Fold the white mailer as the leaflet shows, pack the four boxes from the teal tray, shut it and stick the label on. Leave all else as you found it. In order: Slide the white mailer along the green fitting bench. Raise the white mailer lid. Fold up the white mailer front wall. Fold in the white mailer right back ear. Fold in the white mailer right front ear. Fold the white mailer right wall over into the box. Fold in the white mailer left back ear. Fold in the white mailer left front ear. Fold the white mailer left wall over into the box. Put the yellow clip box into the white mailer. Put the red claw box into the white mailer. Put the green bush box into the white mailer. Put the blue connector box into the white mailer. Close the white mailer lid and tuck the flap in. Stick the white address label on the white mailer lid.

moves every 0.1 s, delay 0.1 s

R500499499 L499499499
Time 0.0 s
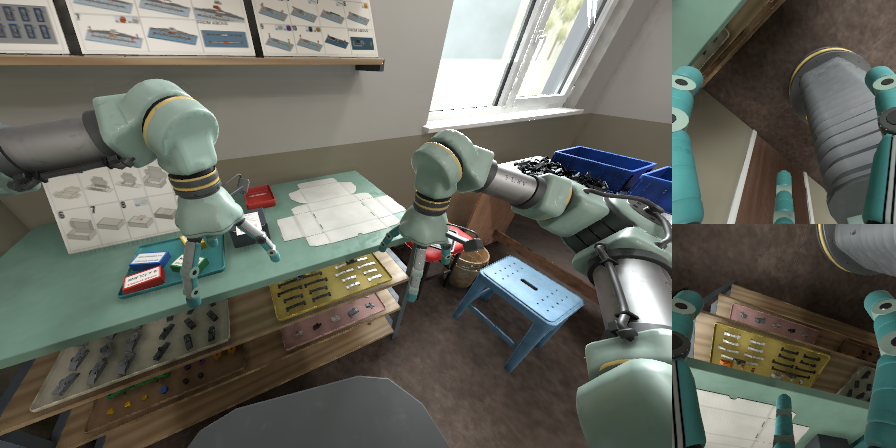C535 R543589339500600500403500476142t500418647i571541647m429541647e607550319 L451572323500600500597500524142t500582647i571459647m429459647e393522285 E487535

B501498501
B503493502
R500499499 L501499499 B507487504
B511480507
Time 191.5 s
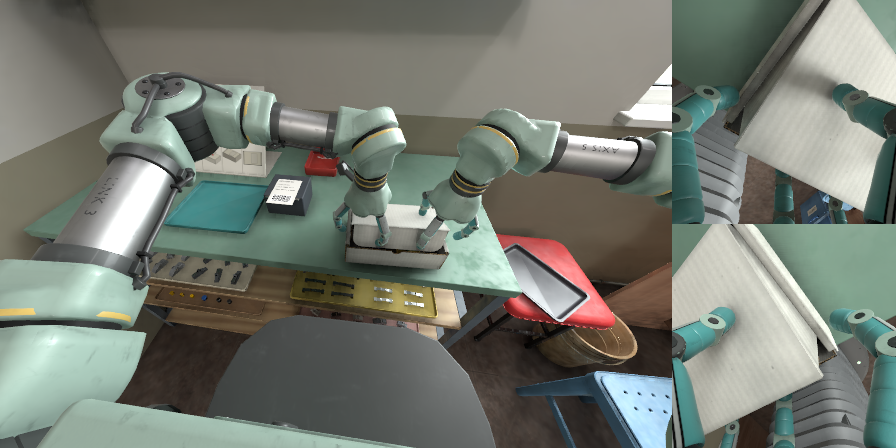C546 R558596340499599513527513405091t500444647i545526647m454526647e617534295 L517596343503599513543487589090t500555646i545474647m455473647e446529330 E507546

R499498498478499502500 L499498497478501502500t500495500m501502500
R499501498480500502500t500505500m501499499 L499501498479500501500m500501500
R498507498484500502500t500504500m499501500 L499506497484500501500m499499500
R498510498489500501500 L499510497489500501500t500497501m498499500
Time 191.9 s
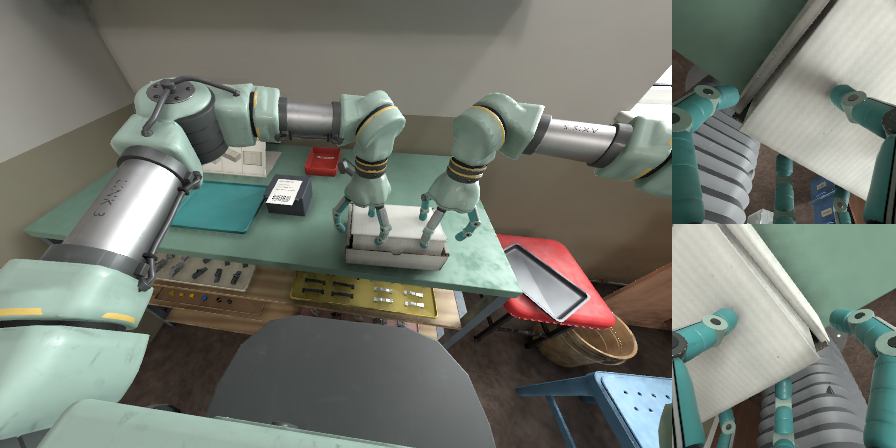C546 R558596339497600490528492404087t500448647i545526647m456524647e612533298 L517596342501600490544508590087t500552646i545474647m456475647e448531330 E507546

R498509497m498502500 L499509497
L499505498497500500500t500499501m499499500
R499501498t500501500
hold
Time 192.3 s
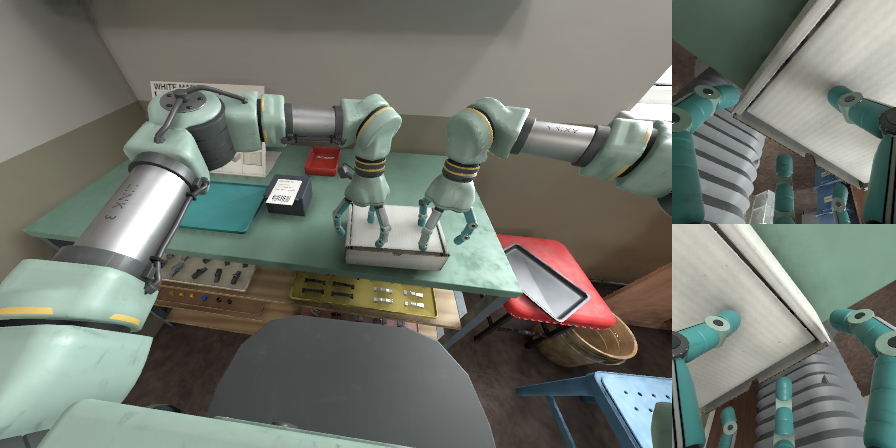C546 R558598338496599484528486405088t500449646i545526647m455526647e611534300 L517598342501599484543514589088t500551647i545474647m454474647e449533330 E507546

Rt500499500 Lt500499500
Lt500501500
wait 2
R505484497t500498501 L493482498499503500500
R512468495 L485464496499505500500
R525459491 L469454492499510499500
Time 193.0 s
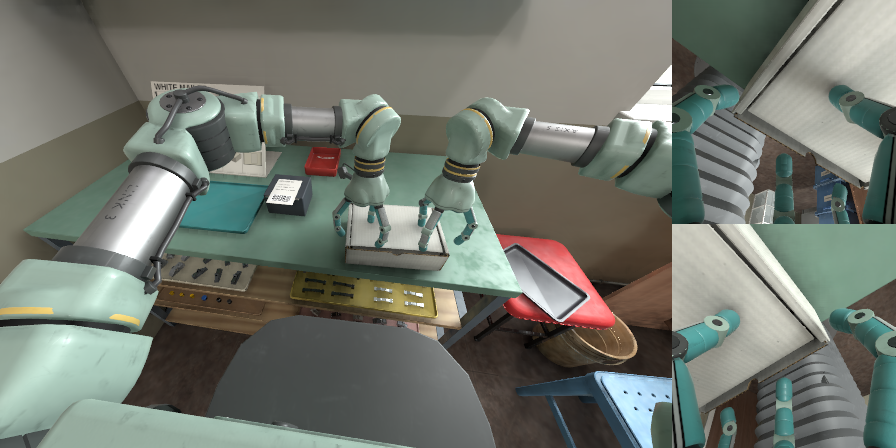C546 R559596338497599483528485405089t500448647i545526647m454526647e612532298 L516596341500599483545515588089t500552647i545474647m455474647e448531330 E507546

R537461485 L455457488500514497500
R545467481 L444465487501519495500
R546472482 L439471491503522491500t500496500i497502500m503502500
R533481487 L437480501507527484500t500491499i489506499m511507499
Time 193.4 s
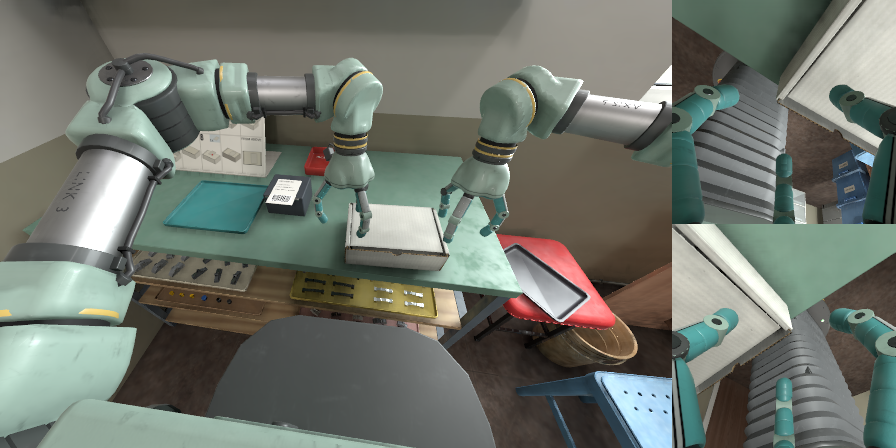C546 R571584334496599484528485405089t500447647i545526647m454526647e620526289 L502583338501599484559512580089t500552647i545474647m455474647e431523326 E507546

L437488512511531476500t500497500i497502500m503502500
L438495520517534470500t500496500i496502500m504502500
R500498499 L440499525521535467500t500490499i488507498m512506498
L442501526526534467500t500497500i497502500m503502500
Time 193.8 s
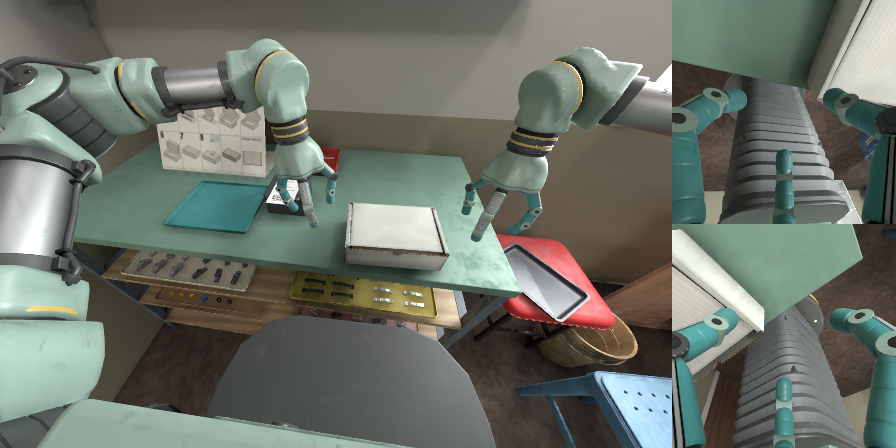C546 R577581332496599483528485405089t500447647i545526647m454526647e622524285 L483579342524597493582484555075t500546647i539477646m460477646e400530316 E507546

L443501527529533468500t500495500i496502500m504502500
L443502527533531470500t500497500i497502500m503502500
L444502528536529471500t500487497i485509496m515509496
L445503528538526473500t500498500i498501500m502501500
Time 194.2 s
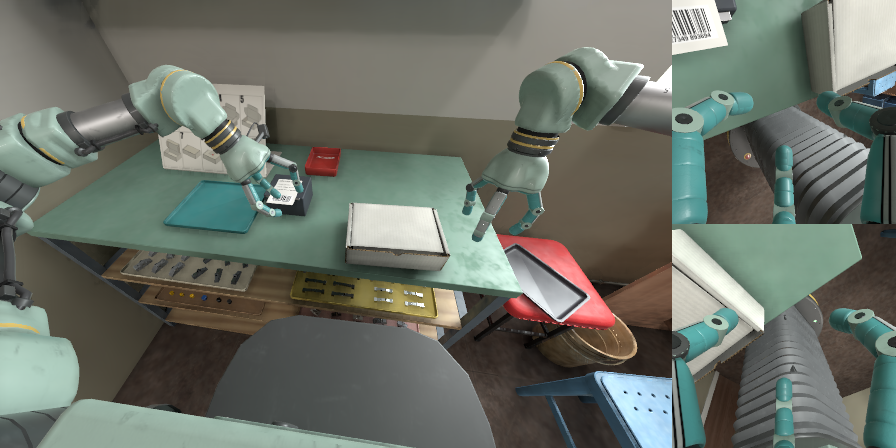C546 R578581332497599483528485405089t500447647i545526647m454526647e623524285 L466579352557582507581443511060t500539646i532481646m468481646e378545299 E507546

L447503527539523475500t500497501i498501501m502501501
L448503527540520476500t500499502i500500503m500500503
L449503526541517477500t500496501i498501501m502501501e486538474
L453508526542514478500t500495500i496502500m504502500e494541483
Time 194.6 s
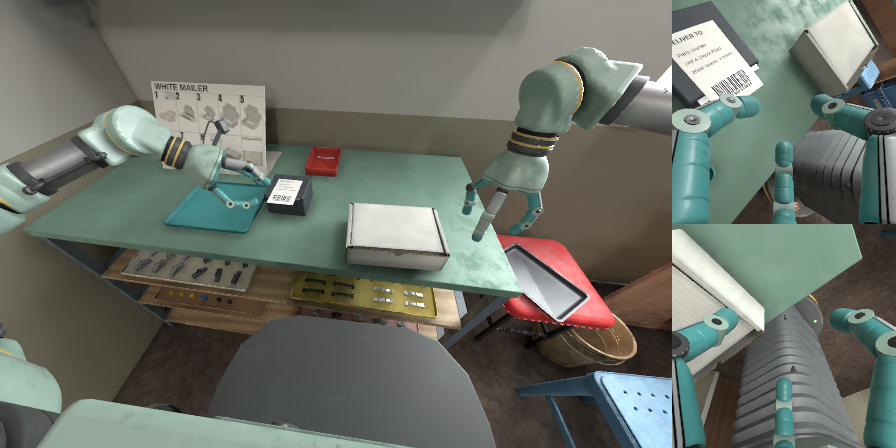C546 R578581332497599483528485405089t500447647i545526647m454526647e623524286 L449580361581556519559428464049t500533647i527484647m472484647e369556286 E507546

L459517524542512480500t500495500i495503500m505503500e502546492
L474527519537508483500t500495500e508548498
L497537510526505488500t500495498i494504498m506503498
L520541502515502493500t500485494i482511491m518510491
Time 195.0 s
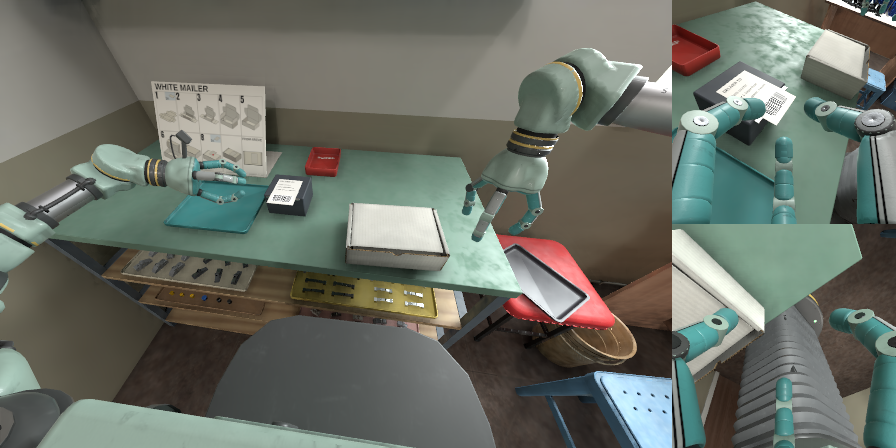C546 R578581332497599483528485405089t500447647i545526647m454526647e623525286 L438585369593527526537441428037t500527647i522487647m477487647e370571284 E507546

L538538496t500496499i495503498m504503498
L540529493t500491497i489506495m511506495
L529517494t500507504i510494505m491495505
hold
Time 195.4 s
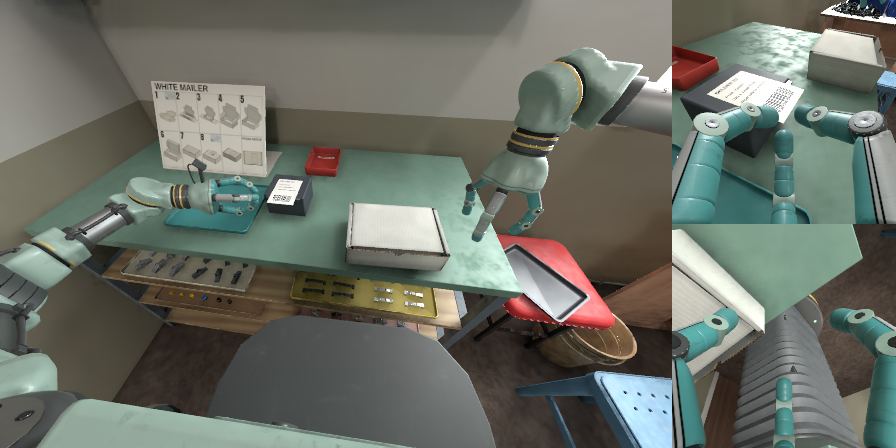C546 R578581332497599483528485405089t500447647i545526647m454526647e623524286 L448597368594521527534447423014t500518643i512493642m488493642e373579285 E507546

Lt500507503
hold
hold
hold
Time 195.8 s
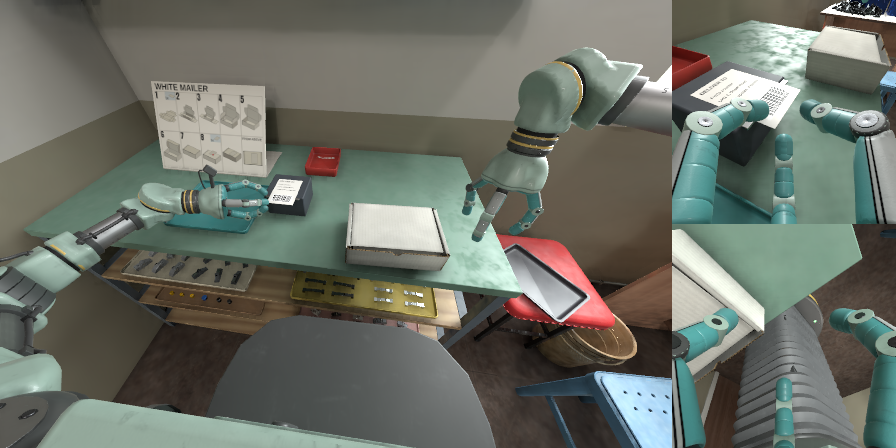C546 R578581332497599483528485405089t500447647i545526647m454526647e623524286 L450598368594521527534447423034t500525647i522488647m479488647e373579285 E507546

hold
R501499498 L501498499
R502499498 L502498499m499500500
hold
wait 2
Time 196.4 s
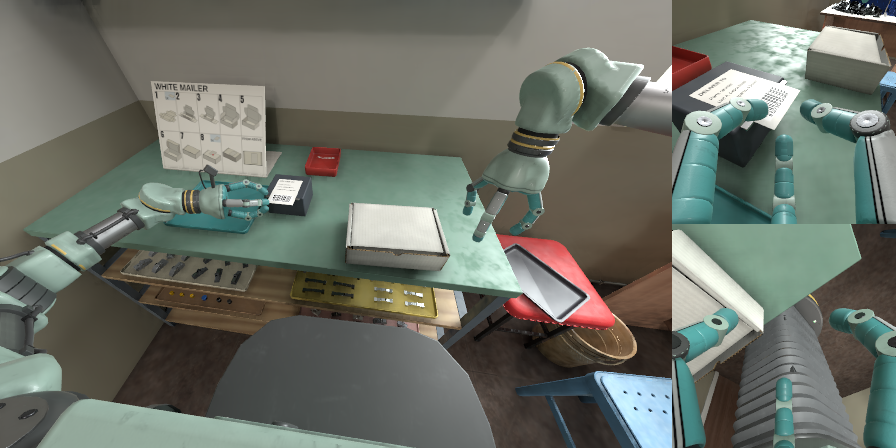C546 R578581331497599483528485405089t500447647i545526647m454526647e623524285 L450598368594521527534447423034t500525647i522488647m478488647e373579285 E507546

hold
L506501502
L512503505
L518504507
L520502507
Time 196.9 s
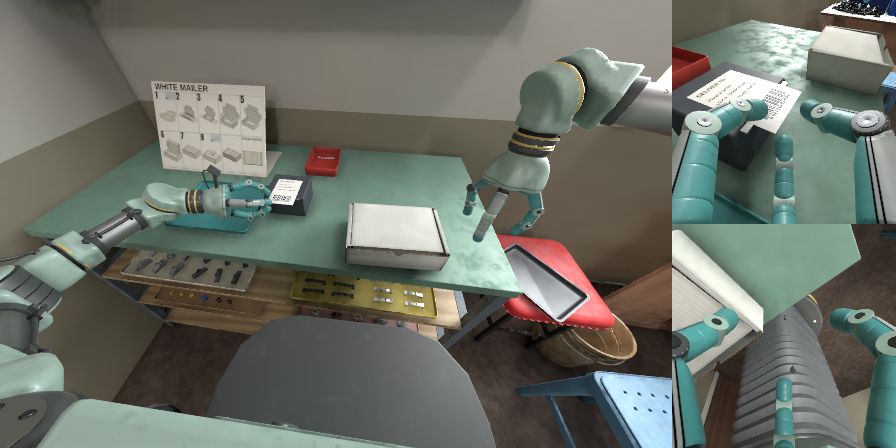C546 R578581331497599483528485405089t500447647i545526647m454526647e623524285 L453599370594521527534447423034t500525647i522488647m478488647e375581287 E507546

L521500506
L520500504t500496500i496502500m504502500
L514501502t500495500
L508502500t500495500i495503500m504502500
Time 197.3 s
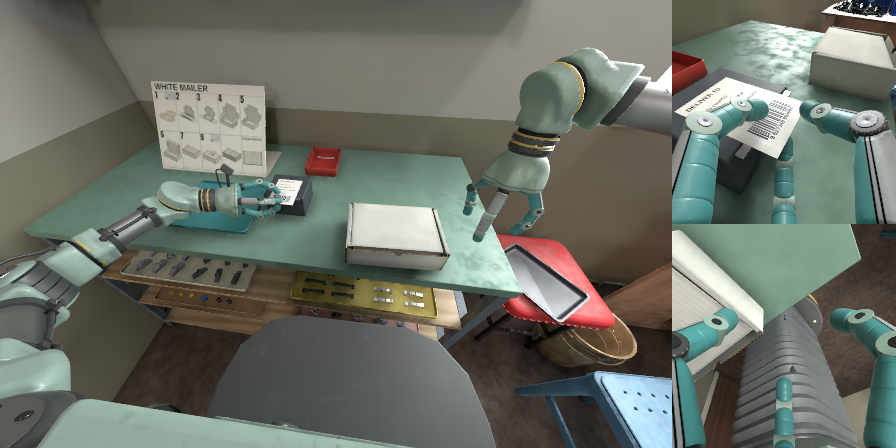C546 R578581331497599483528485405089t500447647i545526647m454526647e623524285 L459600371594521527534447423029t500522647i519489647m480489647e378582290 E507546

Lt500495500i495503500m505502500
Lt500495500i495503500m504502500
L500499499t500495500i495503500m504503500
Lt500495500i495503500m505503500
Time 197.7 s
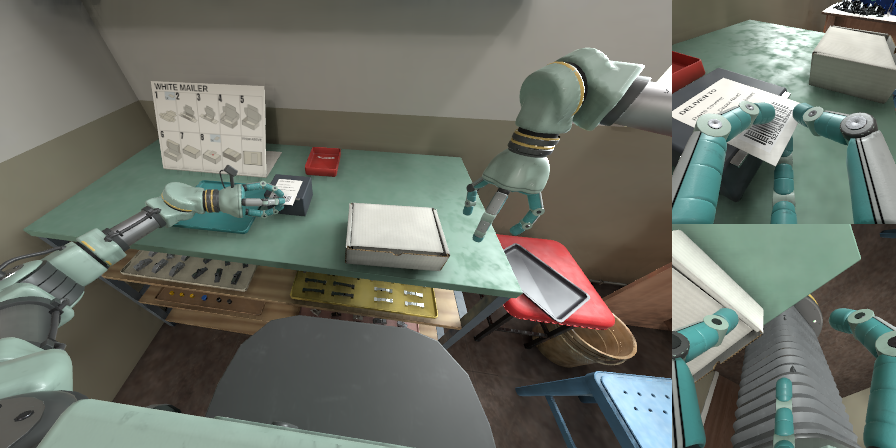C546 R578581331497599483528485405089t500447647i545526647m454526647e623524285 L460601372594521527534447423017t500516647i514492647m485491647e378583290 E507546

Lt500495500i495503500
Lt500495500i495503500m505503500
Lt500495500i495503500m505503500
Lt500495500i495503500m505503500
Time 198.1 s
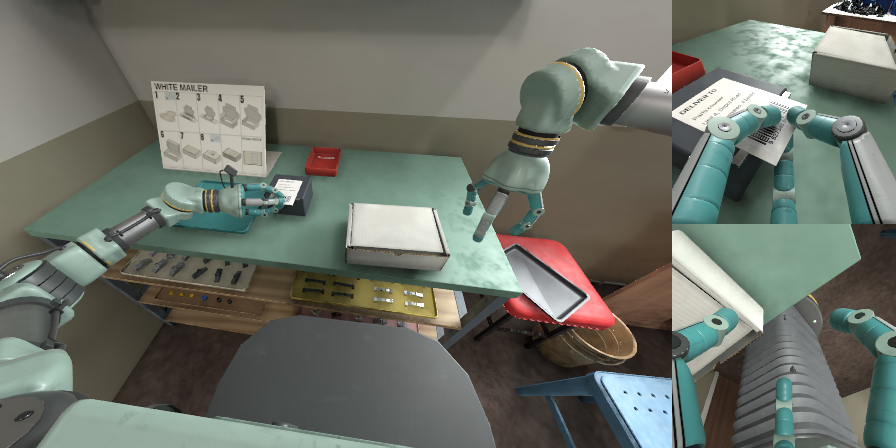C546 R578581331497599483528485405089t500447647i545526647m454526647e623524285 L460601372594521527534447423006t500510647i509495647m490494647e378583290 E507546

Lt500495500i494503499m505503500
Lt500498500i497501499m502501499
L498495498497500501500t500497498i493503496m506503496
L494488498491500502500t500494495i490505493m510505493
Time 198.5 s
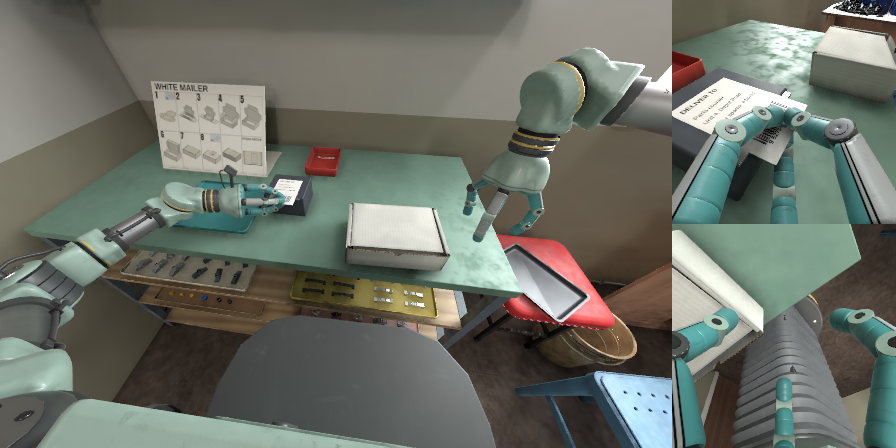C546 R578581331497599483528485405089t500447647i545526647m454526647e623524285 L459601372594521527534446423001t500508647i507496648m491495648e378583290 E507546

L489482497488500502500t500494496
L486479496489500500500t500493496i490505494m510506494
L484478494491500499500t500493497
L485478494493500498500
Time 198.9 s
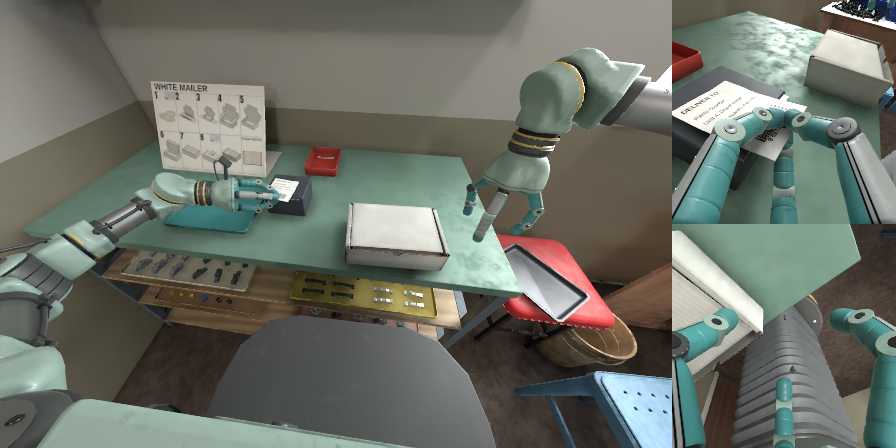C546 R578581331497599483528485405089t500447647i545526647m454526647e623524285 L456595371594525524535438430000t500507646i506497646m492495646e376577290 E507546

L489476491494499498500
L497472485496499497500
L504467478497499497500
L508465474498499496500
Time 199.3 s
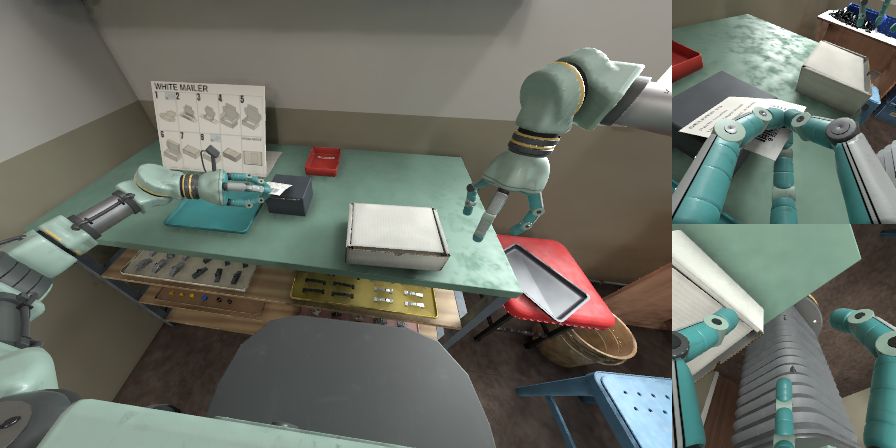C546 R578581331497599483528485405089t500447647i545526647m454526647e623524285 L453587367594524524534433434000t500507646i506497646m492495647e372573287 E507546

L508470477498499496500
L505481485e494492493
Lm509506495e498494499
hold
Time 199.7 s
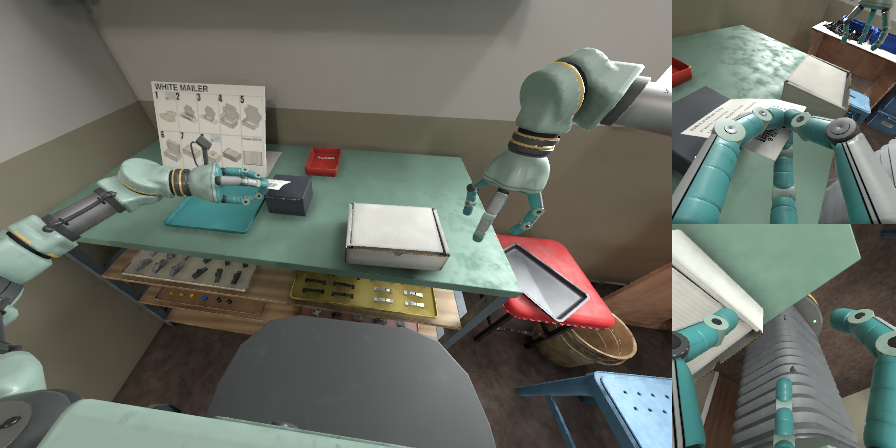C546 R578581332497599483528485405089t500447647i545526647m454526647e623525285 L455580362595521525532431435000t500507646i506497646m492495647e369570283 E507546

hold
hold
R498499505501502499500t500503500i498499500m502499500 L520499494
R496500512503504499500t500507499i490494499m510494499 L540500489500499500500
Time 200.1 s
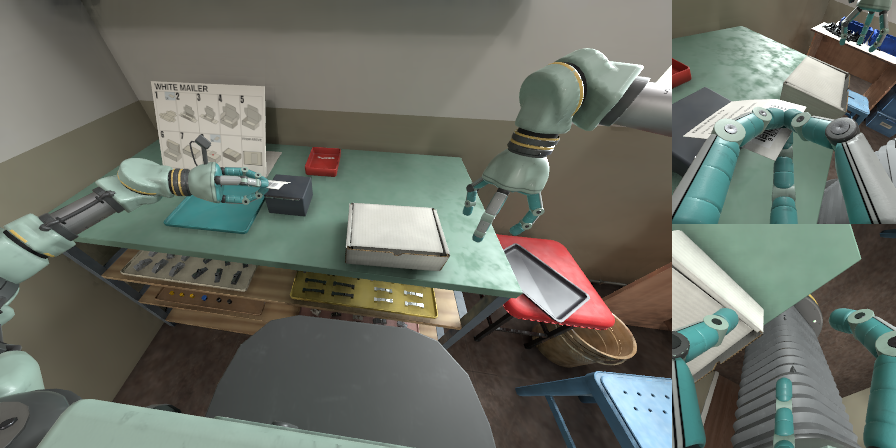C546 R578581332497599483528485405089t500448647i545526647m454526647e623525286 L456580361595521524532430436000t500507646i506497646m492495647e369569283 E507546

R494501517505506498500t500502499i497499500m503498500 L557502484
R494501519506507498500t500505500i496498500m504497500 L562502483500498500500
R493501519506507498500t500508499i492495499m508495499 L563501482
R493501519506507499500t500518497i480488495m520488495 L563501482
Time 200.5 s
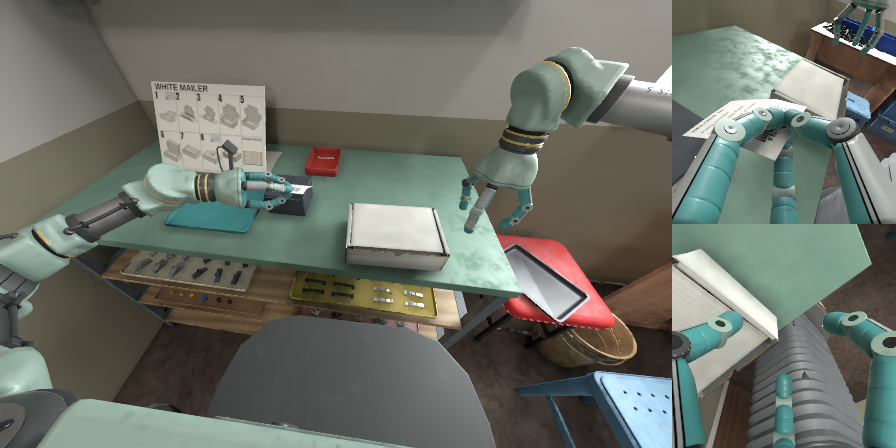C546 R576582338498599489521490403074t500454647i539523647m461522646e620525289 L475581357594521526533430436000t500507646i506497646m492495647e373571289 E507546

R493501519506507499500t500504500i497498500m503499500 L563501482500499499500
R493501518506507499500t500510499i489494498m511494498 L560501483e522484534
R494500515505506499500t500497502i506504503m494504503 L549500486500499499500e522479532
R496500510i504502501 L536499489e517476526
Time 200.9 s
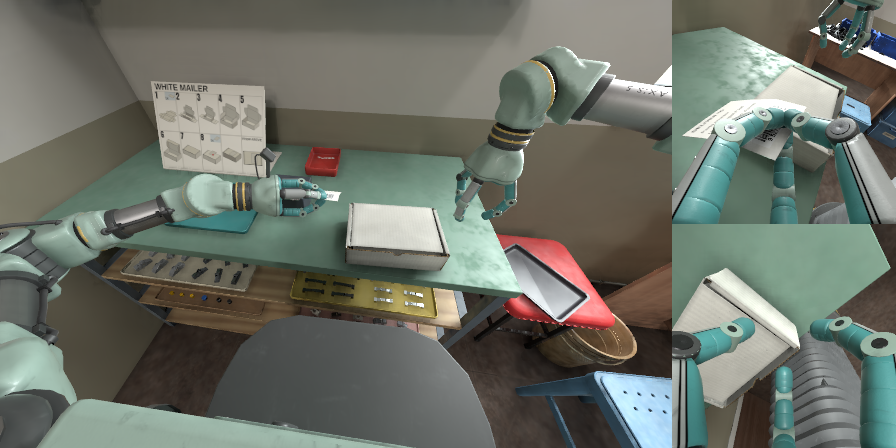C546 R573582344499600495513495401050t500466646i527516645m472516645e618526292 L495582352594520527533430437000t500507646i506497646m493495647e379568299 E507546

R497499507503503500500 L525499492500499500500e514478520
R497499506 L521500493e512481517
R497499506502503500500 L520500493e513492515
R498499505502502499500t500501500i499500500m501499500 L521500492e514509512
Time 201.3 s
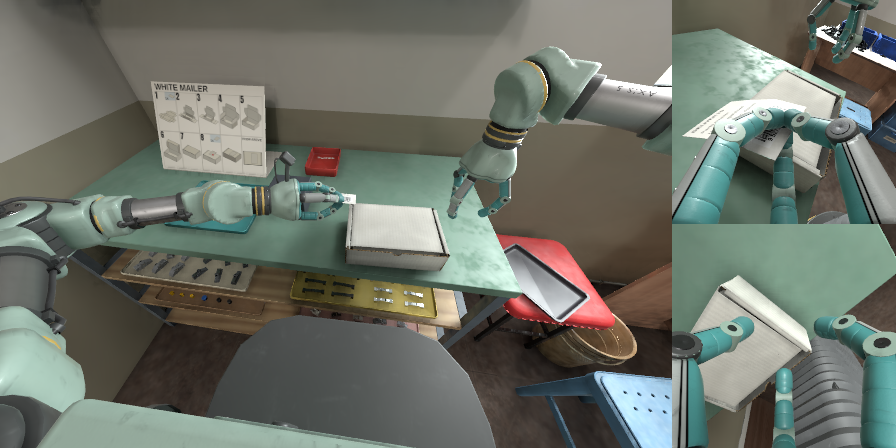C546 R572583347499600498510498401061t500462647i533519646m467519647e617526293 L502582350594520527533430437000t500507646i506497646m493495647e383561305 E507546

R497500507503503499500t500504499i496498499m505497499 L528500490e519532511
R496500511504504499500t500512497i486492496m515491495 L538501488500499500500e530548514
R494500514504506500500t500502500i499499500m502499500 L548501487e541555517
R494500517505507500500t500511498i488493497m513493496 L555500487501497499500e550553519
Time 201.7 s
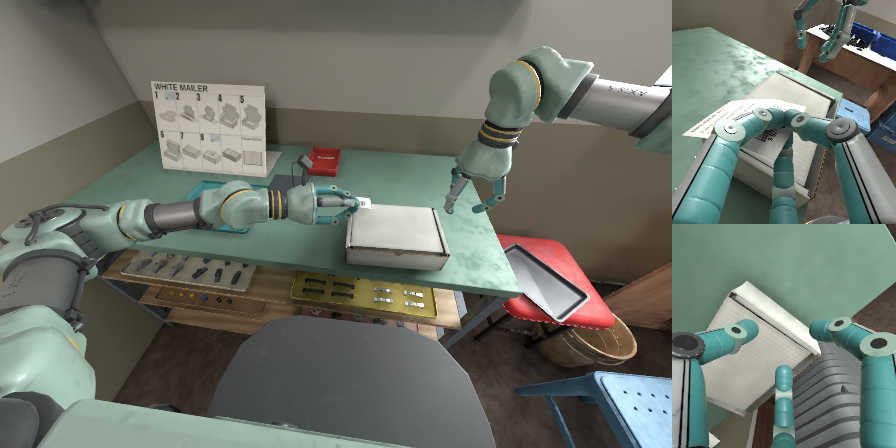C546 R571583351499600501506501400043t500469645i525515644m476514644e615526294 L514583347594521527533430437000t500507646i506497646m492495647e391573309 E507546

R493501518505507499500t500498501i503502502m497502502 L559500486
R493501519506507499500t500509498i489494497m511494497 L561500484500497499500
R492501519506507499500t500498501i503502502m497502502 L557506484
R492500519506507500500t500504499i495497499m505497499 L547519487
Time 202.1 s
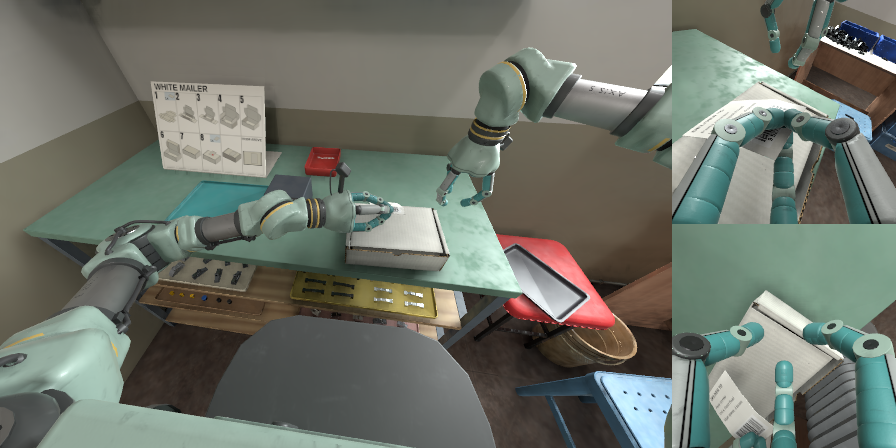C546 R569584357500600507498507400033t500474645i521512644m480512644e612527297 L533584343594520529534430438000t500507646i506497646m492495647e410588315 E507546

R493500517506506500500t500515495i483490492m517490492 L533527490
R495500511504504500500t500500501i499499500m501499500 L519523494
Ri506503503m493504503
hold
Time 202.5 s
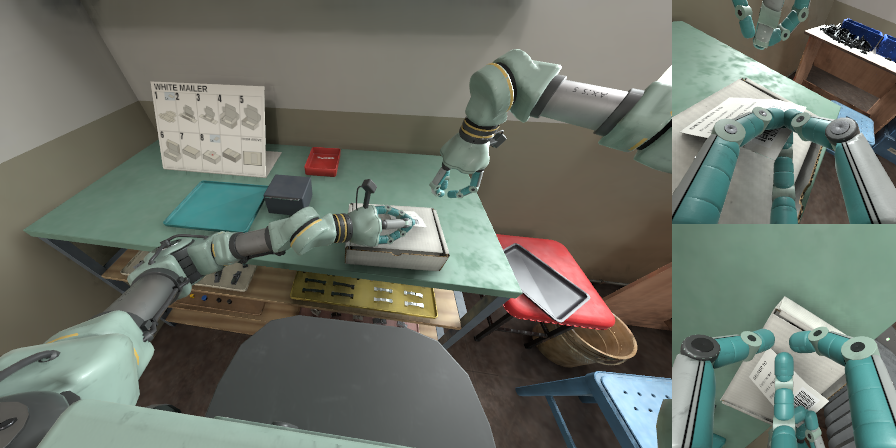C546 R567584362501599512492512401025t500477645i517510644m484509644e610528299 L541591341593520530535430438000t500507646i506497646m492495647e419597314 E507546

Ri507504503
hold
hold
hold
hold
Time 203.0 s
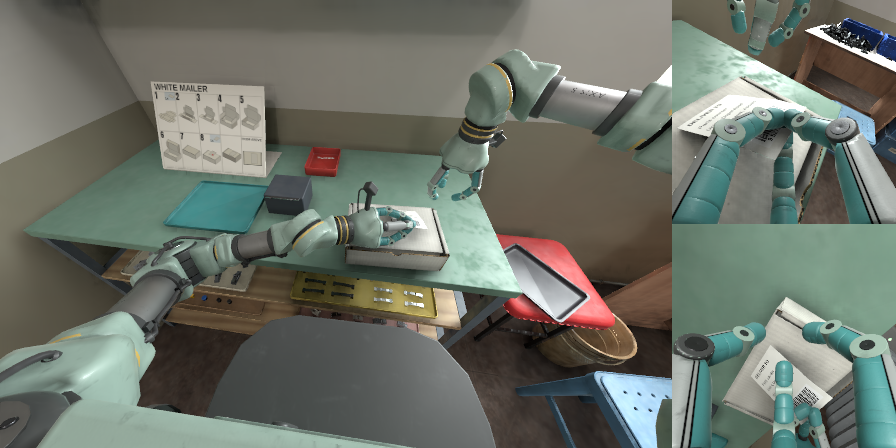C546 R567584362501599512492512401039t500473646i524514647m476514647e610528299 L542592341593520530535430438000t500507646i506497646m492495647e419597314 E507546

R498498499 L498498499
hold
hold
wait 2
R483504499 L499498499t500496498i494503497m506504497
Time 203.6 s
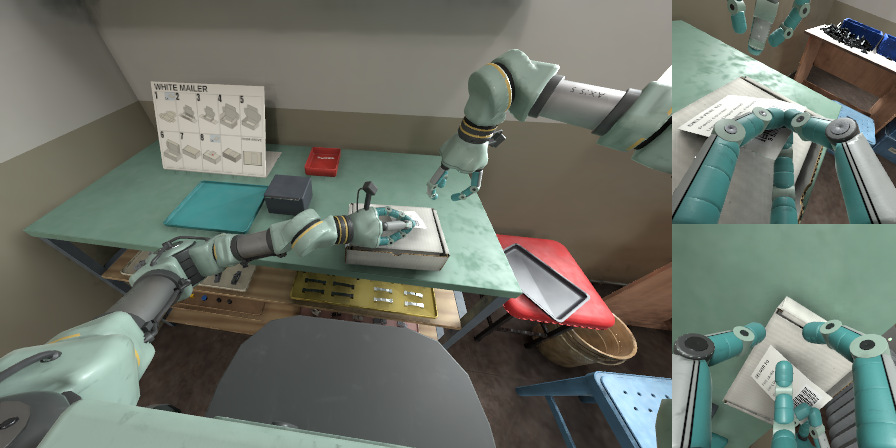C546 R567584362501599512492512401039t500473646i524514647m476514647e609528299 L541591341593520530535430438000t500507646i506497646m492495647e419597314 E507546

R465510499 L499497499t500499500i499501500m501501500
R451515499 L499496499t500501500i501499500m499499500
R447518499 Lt500503500i502499500m498499500
R452524498 Lt500504499i503498499m497498499
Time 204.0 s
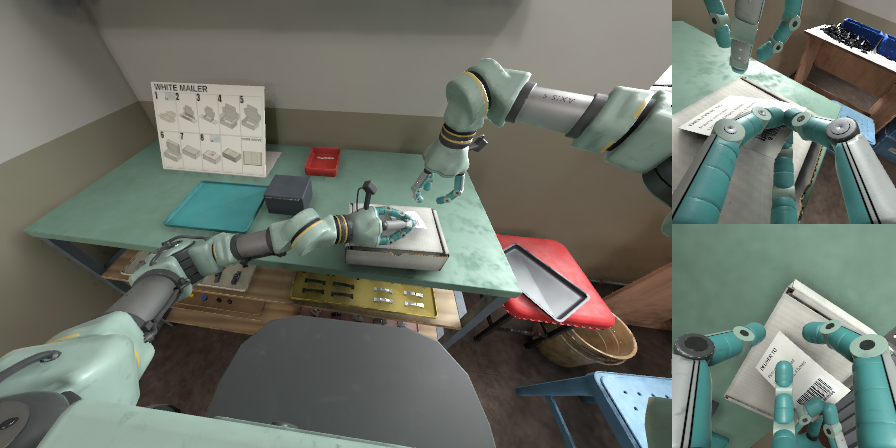C546 R554588362501599512492512401039t500473646i524514647m476514647e603530305 L541591341593520530535430438002t500508646i508496647m491494647e419597314 E507546

R461529498 Lt500506500i505497500m495497500
R475527498 Li505497500m495497500
R488520499 Lm495498499
R496514499 Lm497499499
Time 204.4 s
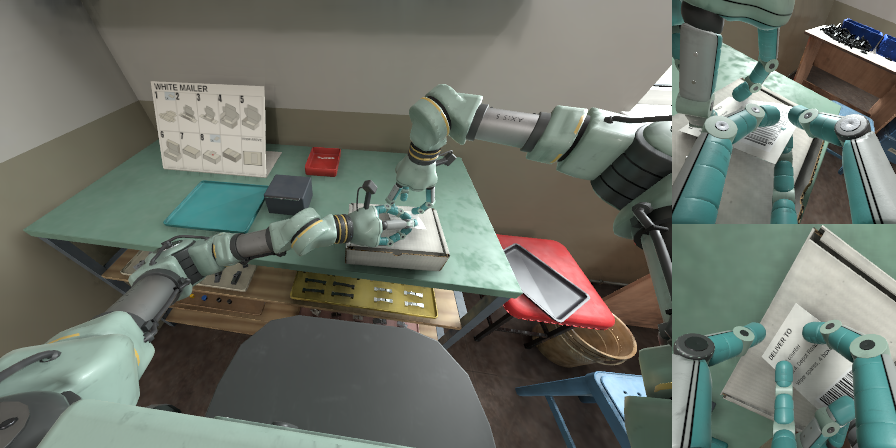C546 R544597362501599512492512401039t500473646i524514647m476514647e597535309 L541591341593520530535430438013t500514646i512493647m486492647e419597314 E507546

R499510499 Lt500501500
R500507498
R500503499 L500499498
L500499496m500501501
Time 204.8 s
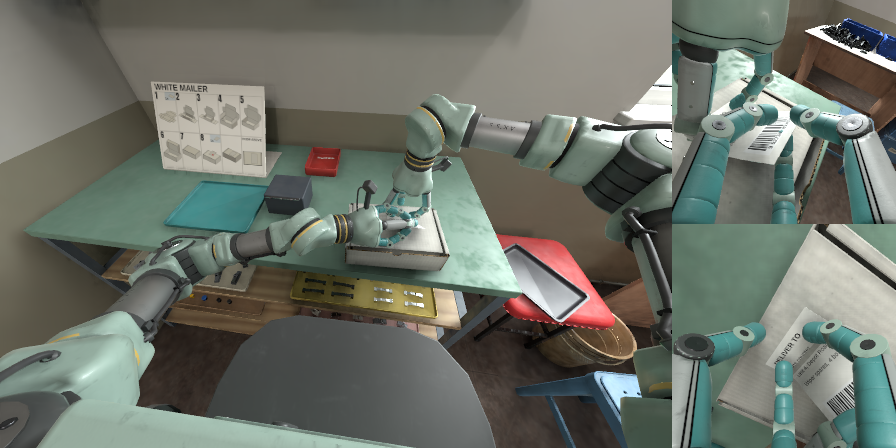C546 R544599362501599512492512401039t500473646i524513646m476513646e597537310 L541591341593520530535430438016t500515646i513493647m485491646e419597314 E507546

L500499493m501501501
L499499490e502511494
Ri500501501 L499499488m501503500
L499499488m502505499
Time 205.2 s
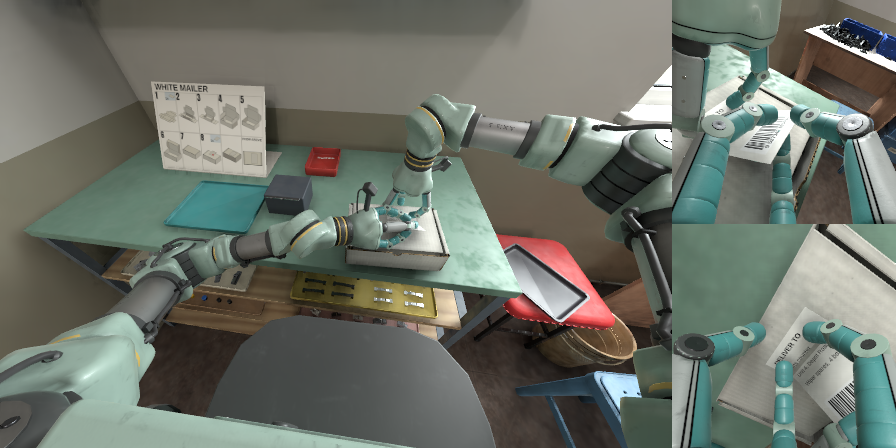C546 R544599362501599512492512401039t500473646i524513646m476514646e597537310 L541591339593520530535430438017t500515646i513493647m485487648e419599313 E507546

L499498487m502507498e503513493
Rm499500501 L499497486m503508497e503512493
L497496486m502509497e500509494
L485493484m502509497e487501493
